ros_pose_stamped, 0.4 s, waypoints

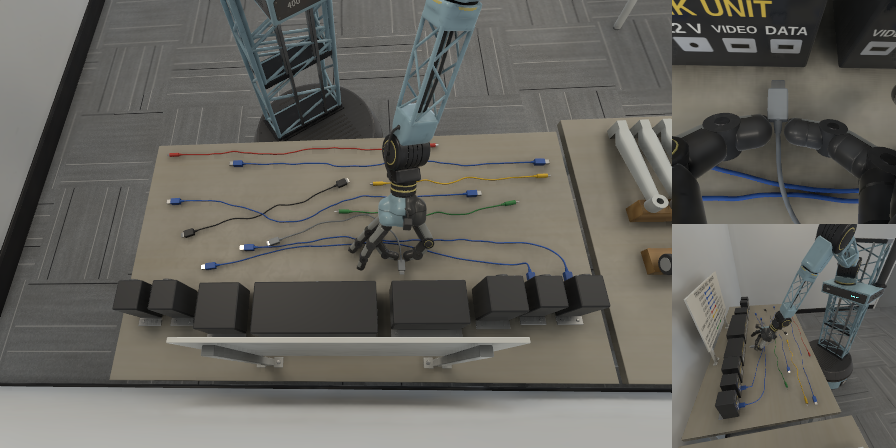R 797 -153 34, 56 -39 -73, -57 -82 1, 9, tips 0 -22 159, 30 96 176, 0 10 160, -30 119 162. Base. Camera 992 -383 976, -36 14 -92, 52 85 -7
pose: {position: {x: 0.7972, y: -0.1529, z: 0.0344}, orientation: {x: 0.889, y: -0.275, z: 0.349, w: 0.111}}
gripper: {position: 0.0088}
thumb: {thumb_x: 0.0000, thumb_y: -0.0217, thumb_z: 0.1587}
index: {index_x: 0.0303, index_y: 0.0959, index_z: 0.1759}
middle: {middle_x: 0.0000, middle_y: 0.0104, middle_z: 0.1605}
ring: {ring_x: -0.0303, ring_y: 0.1188, ring_z: 0.1621}
base: {forward: 0.0000, left: 0.0000, turn_left: 0.000}

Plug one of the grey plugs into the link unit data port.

pose: {position: {x: 0.8007, y: -0.1662, z: 0.0350}, orientation: {x: 0.883, y: -0.287, z: 0.361, w: 0.090}}
gripper: {position: 0.0000}
thumb: {thumb_x: 0.0000, thumb_y: -0.0047, thumb_z: 0.1488}
index: {index_x: 0.0303, index_y: 0.0944, index_z: 0.1760}
middle: {middle_x: 0.0000, middle_y: -0.0125, middle_z: 0.1445}
ring: {ring_x: -0.0303, ring_y: 0.1062, ring_z: 0.1706}
